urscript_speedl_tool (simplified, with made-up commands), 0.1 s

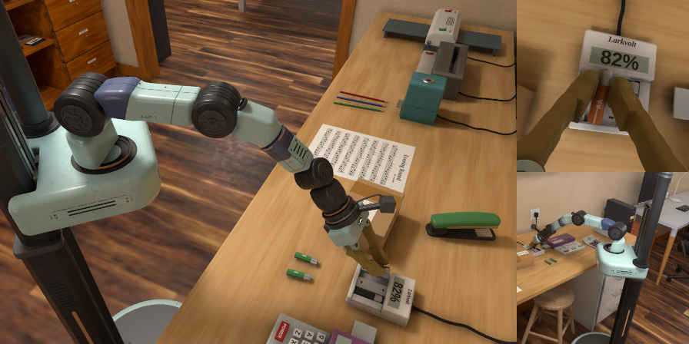R 230 635 460, 58 75 -32, -48 0 -88, 11. Camera 703, 0 66 75, 100 0 0

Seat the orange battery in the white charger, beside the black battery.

speedl(in_tool([-0.033, -0.001, 0.036, 0.00, 0.00, 0.00]), a=5)
rq_move(255)
